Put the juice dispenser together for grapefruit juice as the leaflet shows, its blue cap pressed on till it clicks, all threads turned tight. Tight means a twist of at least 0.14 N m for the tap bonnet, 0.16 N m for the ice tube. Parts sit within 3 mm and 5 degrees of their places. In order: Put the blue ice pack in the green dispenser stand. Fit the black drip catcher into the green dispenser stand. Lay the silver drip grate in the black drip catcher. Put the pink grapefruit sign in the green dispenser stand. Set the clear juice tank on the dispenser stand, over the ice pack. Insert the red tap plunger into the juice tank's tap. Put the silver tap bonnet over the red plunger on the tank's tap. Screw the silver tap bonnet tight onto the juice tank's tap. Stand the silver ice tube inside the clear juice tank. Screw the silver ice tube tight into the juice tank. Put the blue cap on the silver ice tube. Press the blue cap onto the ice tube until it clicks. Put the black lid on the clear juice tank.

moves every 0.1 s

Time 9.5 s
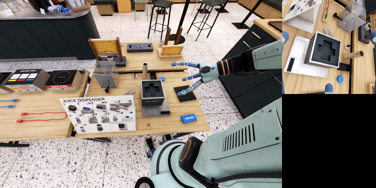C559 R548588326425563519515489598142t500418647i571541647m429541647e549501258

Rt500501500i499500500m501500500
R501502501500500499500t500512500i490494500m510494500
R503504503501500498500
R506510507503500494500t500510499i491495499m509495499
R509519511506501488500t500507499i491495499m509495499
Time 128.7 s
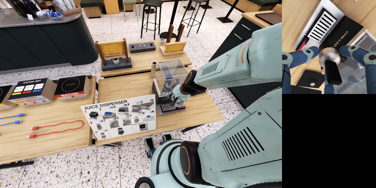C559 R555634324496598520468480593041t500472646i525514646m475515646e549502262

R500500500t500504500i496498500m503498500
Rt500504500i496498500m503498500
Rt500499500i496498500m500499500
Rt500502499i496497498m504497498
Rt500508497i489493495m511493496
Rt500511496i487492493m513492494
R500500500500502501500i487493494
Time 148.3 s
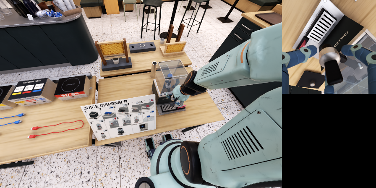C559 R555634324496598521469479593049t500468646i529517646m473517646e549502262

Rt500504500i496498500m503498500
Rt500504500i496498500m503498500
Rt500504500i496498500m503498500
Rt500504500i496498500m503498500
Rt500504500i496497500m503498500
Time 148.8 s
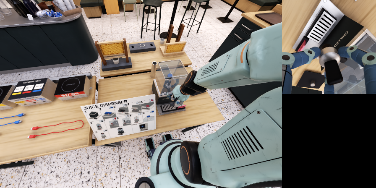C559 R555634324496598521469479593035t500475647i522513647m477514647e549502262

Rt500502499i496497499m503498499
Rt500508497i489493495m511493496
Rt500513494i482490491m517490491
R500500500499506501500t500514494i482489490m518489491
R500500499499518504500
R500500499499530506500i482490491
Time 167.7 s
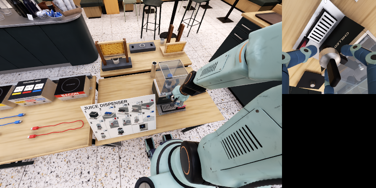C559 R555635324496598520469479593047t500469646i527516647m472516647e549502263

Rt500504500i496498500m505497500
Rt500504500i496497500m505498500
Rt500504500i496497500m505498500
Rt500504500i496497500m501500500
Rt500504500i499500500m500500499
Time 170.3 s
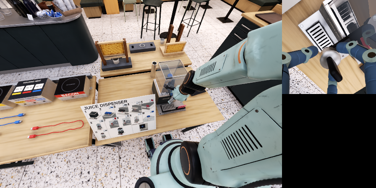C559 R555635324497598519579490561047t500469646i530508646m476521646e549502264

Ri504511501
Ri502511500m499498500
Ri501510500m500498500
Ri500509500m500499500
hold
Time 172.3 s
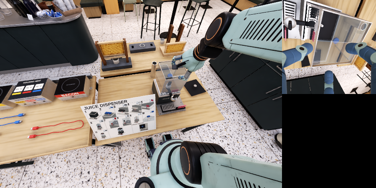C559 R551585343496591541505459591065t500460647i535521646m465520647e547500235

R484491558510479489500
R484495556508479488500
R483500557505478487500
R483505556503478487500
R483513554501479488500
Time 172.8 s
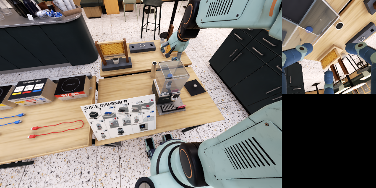C559 R542583375497587549459454579065t500460647i535521646m465520647e548501261

R484520552498480490500
R485528549493482491500
R485536546489483492500
R486543540485484494500
R488547533481486495500
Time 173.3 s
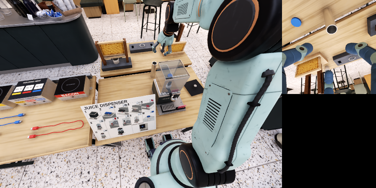C559 R534599399497594533428475565065t500460647i535521646m465520647e545516296

R489551529479488496500
R490550525481491497500
R492543519486493498500
R494535513491495499500
R497522508496498500500
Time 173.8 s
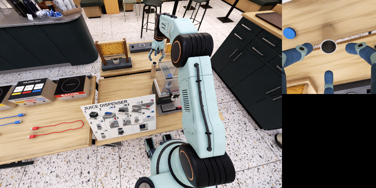C559 R530623410499600501418499557065t500460647i535521646m465520647e541549324

R498514506498500500500
R499506504
hold
hold
hold
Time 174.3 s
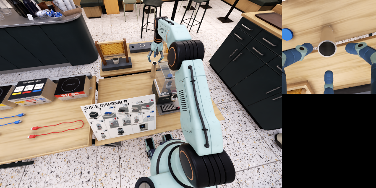C559 R529627412499600499418500557065t500460647i535521646m465520647e540554327

R501504500
R502509501500499499500
R502515501
R502520501501500498500
R502521500
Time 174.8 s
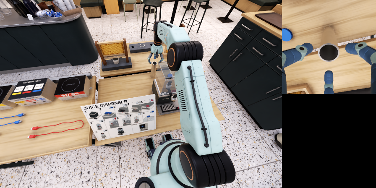C559 R530633412501600499417501556065t500460647i535521646m465520647e540556328

R500519500
R500514501
R500508500
R500503500
hold
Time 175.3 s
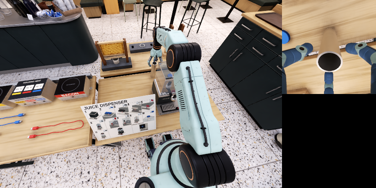C559 R530640413501600500417501556065t500460647i535521646m465520647e540558329

R500500500t500505500i496497500m504498500
hold
Rt500505500i496497500m505498500
Rt500505500i496498500m504498500
Rt500505500i496498500m504498500
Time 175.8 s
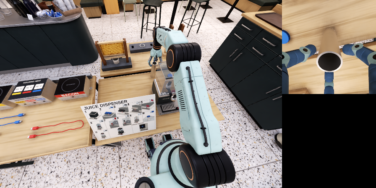C559 R530640413501600500417501556053t500466647i531518646m470517647e540558329

Rt500505500i496498500m504497500
Rt500505500i496498500m504497500
Rt500505500i496498500m504497500
Rt500505500i496498500m504498500
Rt500501500i496497500m505498500
Rt500506498i494496498m507496498
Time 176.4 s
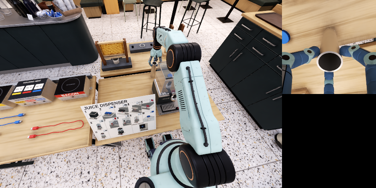C559 R530640413501600500417501556041t500473647i526515647m475514647e540558329

Rt500512495i487492494m514492494
R500500500t500517493i481489490m519489490
R500497500i481489491
R500494500
R500488500
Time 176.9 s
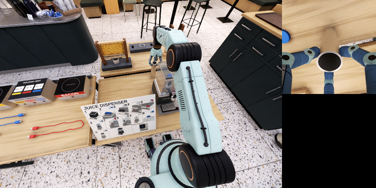C559 R530638412501600500417501556038t500474646i524514646m477513646e540557328

R500484500
R500483500
R500487500
R500493500
hold
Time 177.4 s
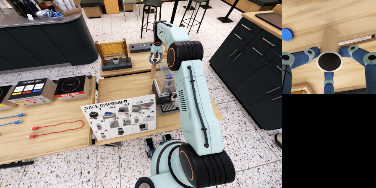C559 R530632413501600500417501556038t500474646i524514646m477513646e540555327

hold
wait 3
R500500499
hold
hold
hold
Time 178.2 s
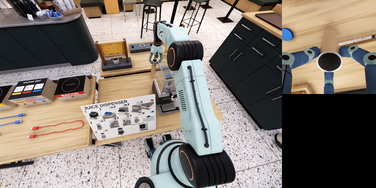C559 R530632412501600500417501556038t500474646i524514646m477513646e540555327

R501493499
R502485496499499500500
R503473493499496500500
R504463490499493500500
R505453487499489500500
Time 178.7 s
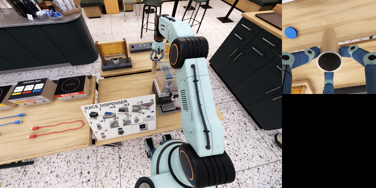C559 R531622410501600499414502551038t500474646i524514646m477513646e541549324

R506445484498484501500
R507440484499481501500
R507439485501479501500
R506439486502479502500
R506439486503480502500
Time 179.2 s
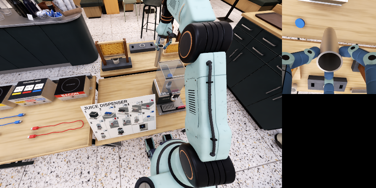C559 R534594402500600499403500522038t500474646i524514646m477513646e543535316

R507439483503481501500
R507441479502481501500
R508444473500481500500
R510447467499481499500i482488492m517489492
R512456460496482498500
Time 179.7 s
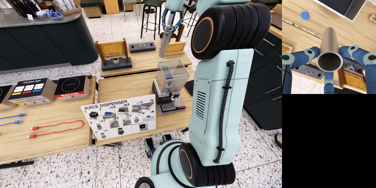C559 R539559389498600502402498483038t500474646i524514646m477513646e546524305

R513466454493482498500
R513489453491482498500
R513513456492483499500
R511535463494483500500
R510550470496483501500
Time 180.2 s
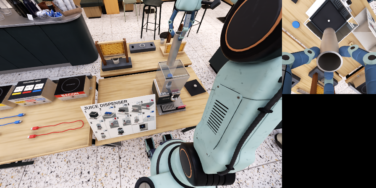C559 R546558365501599490413496451038t500474646i524514646m477513646e548510286

R508557479500482502500
R506560485504481503500
R505556490506483503500
R504551493507486502500
R503539495505491501500
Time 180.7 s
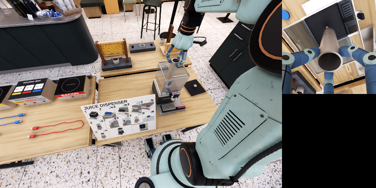C559 R549590357499600496433496426038t500474646i524514646m477513646e549506276

R501529497503495500500
R501519498502497500500
R500509499
R500503499
hold
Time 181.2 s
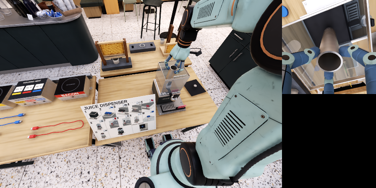C559 R549599356498600499437498422038t500474646i524514646m477513646e549506276

hold
hold
R500500500
R501501501500501499500
R501501501
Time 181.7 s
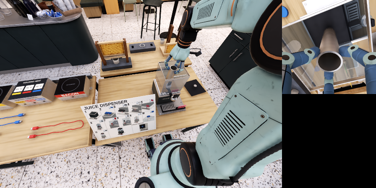C559 R549600357499600499437499423038t500474646i524514646m477513646e549506276

R501501501501500498500
hold
hold
hold
R500501500
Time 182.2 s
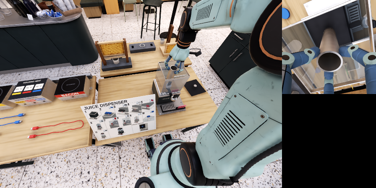C559 R550600357501600500437501423038t500474646i524514646m477513646e548506276

R500502499
R500505499
R500506500500500501500
R500506500
R500504500
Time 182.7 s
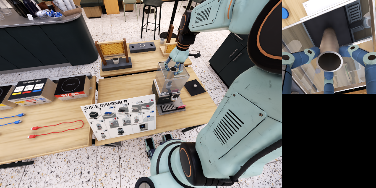C559 R550603357500600500437500423038t500474646i524514646m477513646e549506277

R500502500
hold
hold
R500502500500515500500t500517493i480487490m519488491
R500502500500530500500i480486489m519487490
R500501499500541500500
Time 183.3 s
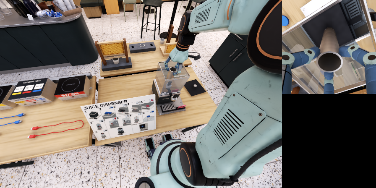C559 R550603357500600500421500438037t500474646i524514646m477513646e549506277

R501501499500547501500
R501501500500550501500
R501501500500551501500
R500501500500550501500
R500500499500550501500
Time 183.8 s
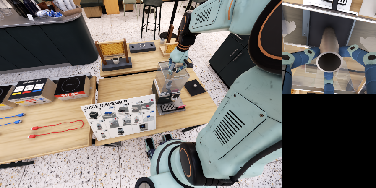C559 R550603357500600501403500524037t500474646i524514646m477513646e549506276

R501500499500550501500
R501500500500550501500
R500500500500550501500
R500500499500550501500
R500500499500550500500
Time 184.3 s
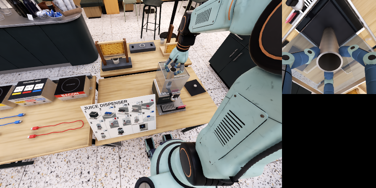C559 R550603356500600501462499593037t500474646i524514646m477513646e549506276

R500500500500550500500
R500500500501550501500
R500500500501550501500
R500500500501550501500
R500500500500549501500
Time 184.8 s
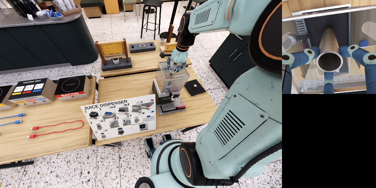C559 R550603356501600501553498585037t500474646i524513646m477513646e548506276

R500500500500549500500
R500500500500551500500
R500500500501550500500
R500500500501550500500
R500500501501550500500
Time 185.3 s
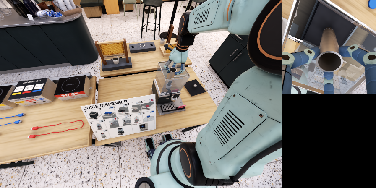C559 R550603356502600500600498508037t500474646i524513646m477513646e548506276

R501500501501551500500
R501500500500550500500
R501500500500549501500
R501500501501550500500
R501500500500549500500
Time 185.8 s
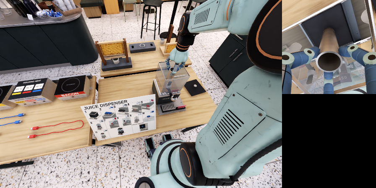C559 R550603356501600500565499424037t500474646i524513646m477512646e549506277

R501500500500544500500
R501501501500536500500t500514495i484491493m515491493
R501501500500521500500t500505498i495497498m505497498
R501501500500507500500t500499500i501500500m499500500
Rt500497500i503501500m498501500
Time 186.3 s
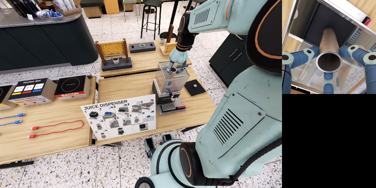C559 R550604357501600500518499402040t500472647i524514646m475513646e549506277

Rt500495500i505502500m497502500
R500500500t500490500i509505500m493505500
Rt500492500i506504500m493506500
Rt500496500m495504500
Rm499501500
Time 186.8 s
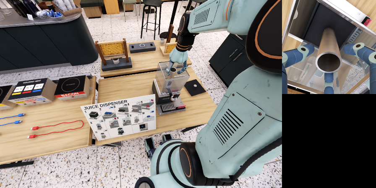C559 R550604356501600499518499402059t500463647i532518646m468519646e548506277

hold
hold
R500500500500485500500
R500500500500468501500
R500500500500456501500
R500500500500451500500
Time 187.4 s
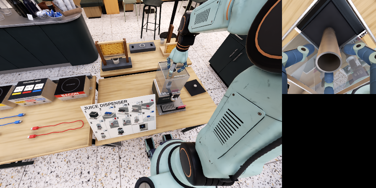C559 R550604356500600499556500417058t500463647i533519646m468518646e549506277

R500500500500449499500
R500500500500447500500
R500500500500447500500
R500500500500446500500
R500500500500448500500
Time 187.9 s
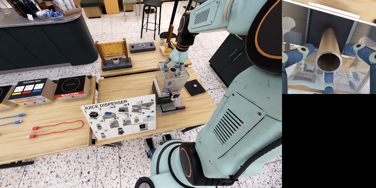C559 R550604356501600499600499501058t500463647i533519646m468518646e548506277

R500500500500448500500
R500500500500447500500
R500500500500448500500
R500500500500448500500
R500500500500447500500
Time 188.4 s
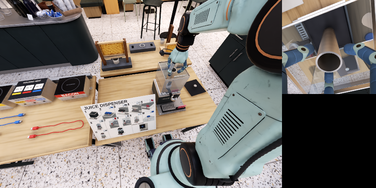C559 R550604356501600500562500578058t500463647i533519646m468518646e548506277

R500500500501447500500
R500500500501446499500
R500500500500447499500
R500501500499448499500
R500501500500447500500
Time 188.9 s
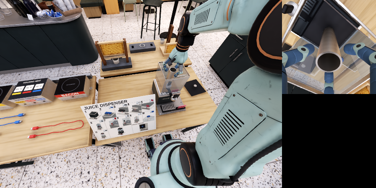C559 R550604357501600500459500591058t500463647i533519646m468518646e548506277

R500500500500447500500
R500500499500447499500
R500500500500448499500
R500500500500447500500
R500500500500447500500
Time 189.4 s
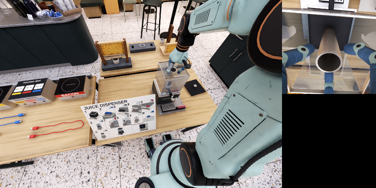C559 R550604356500600501401500516058t500463647i533519646m468518646e549506277

R500500500500447499500
R500500500500447499500
R500500500500447500500
R500500500500448500500
R500500500500453500500
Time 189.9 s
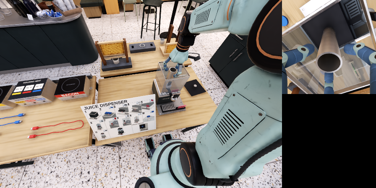C559 R550604356500600500432500427058t500463647i533519646m468518646e549506277

R500500500500462500500t500505500i496498500m504498500
R500500500501479500500
R500500500501492500500t500505500m504498500
Rt500505500i497498500m504498500
Rt500505500i497498500m504498500
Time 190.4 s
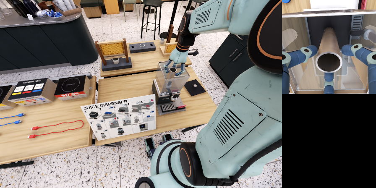C559 R550604356499600500463500407048t500469647i529517646m473516646e549506277

Rt500505500i497498501m504498500
Rt500505500i497498501m504498500
Rt500500499i496498500m501499500
Rt500499500i495497500m499500500
Rt500503499i498499499m502499499
Rt500512496i489494495m513493495
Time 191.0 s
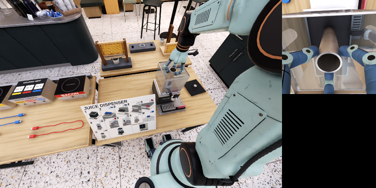C559 R550604356499600500463500407041t500472647i524514647m475515647e549506277

Rt500521492i479488489m523487489
R500500500500503500500
R500499500500516500500t500517493i481489491m519487490
R500499499500530500500
R500500499499542500500
